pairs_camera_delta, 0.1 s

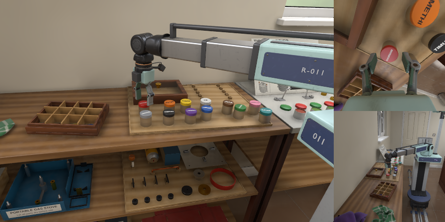R -94 -47 924, -4 87 49, 71 37 -60, 62. Base. Camera 487, 4 -87 -49

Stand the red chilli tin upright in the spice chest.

position x=+0 y=+12 z=+7 rotation rx=+0.0 ry=+0.1 rz=+0.1
